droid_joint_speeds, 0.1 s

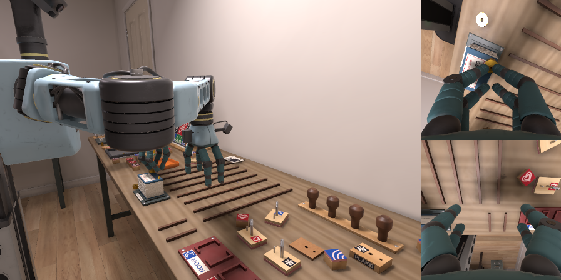R joints 73 72 -72 124 -93 94 -39, 392 -272 126, -1 1 -100, 0 -100 -1, 94, tips 19 -55 131, 19 55 131, -19 55 131, -19 -55 131. L joints 87 12 -93 109 -94 88 119, 336 -40 96, 0 1 -100, 93 37 0, 4, tips 19 10 131, 19 -11 131, -19 -10 131, -19 10 131. Torso joints 712. Base. Camera 90 -822 357, 50 84 -22, 85 -52 -4

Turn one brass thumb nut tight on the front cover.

[0.00, 0.00, 0.00, -0.01, 0.00, 0.00, 0.00, 0.15, 0.000, 0.000, 0.000, 0.000, 0.000, 0.000, 0.000, 0.000, 0.000, 0.000, 0.000, 0.000, 0.04, -0.01, -0.04, 0.08, 0.08, 0.01, -2.12, 0.95, 0.000, 0.000, 0.000, 0.000, 0.000, 0.000, 0.000, 0.000, 0.000, 0.000, 0.000, 0.000, 0.000, 0.000, 0.000, 0.00]
